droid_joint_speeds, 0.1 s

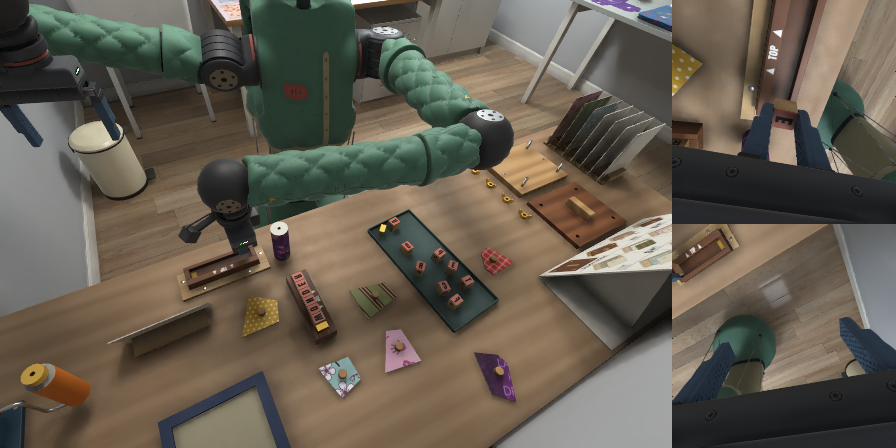R joints 161 74 -132 118 -62 106 -139, 537 -471 304, 0 0 -100, 0 -100 0, 110. L joints 98 7 -89 94 107 -89 12, 640 -239 75, -17 -4 -98, -95 -26 17, 23. Torso joints 452. Base. Camera 1091 -161 673, -61 18 -78, 22 97 5

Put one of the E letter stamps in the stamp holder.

[0.00, 0.00, 0.00, 0.00, 0.00, 0.00, 0.00, 0.00, -0.03, 0.01, -0.02, 0.02, -0.03, 0.02, 0.01, 0.83, 0.000, 0.000, 0.000, 0.00]
